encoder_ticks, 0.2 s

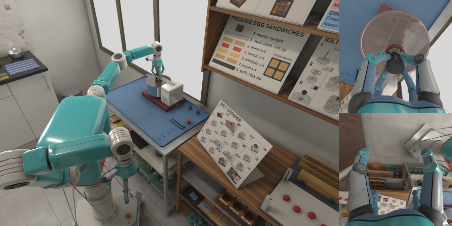R joints 12 147 8 108 -31 87 110, 315 -366 336, 0 0 -100, 0 100 0, 126, tips 0 -73 123, 72 0 123, 0 72 123, -72 0 123. L joints 90 93 -84 53 -77 98 92, 423 684 212, 1 1 -100, -37 93 0, 32, tips 0 22 123, 22 0 122, 0 -23 123, -23 0 123. Torso joints 359. Base. Camera 443 -835 1035, 4 78 -63, 100 -5 0
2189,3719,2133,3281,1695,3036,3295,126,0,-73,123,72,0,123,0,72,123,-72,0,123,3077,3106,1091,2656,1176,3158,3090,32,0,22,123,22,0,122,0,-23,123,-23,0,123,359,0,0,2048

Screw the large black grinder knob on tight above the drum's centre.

2190,3718,2133,3281,1695,3036,3295,126,0,-73,123,72,0,123,0,72,123,-72,0,123,3064,3102,1114,2651,1167,3169,2749,16,0,3,114,-1,0,110,0,2,110,1,0,110,359,0,0,2048
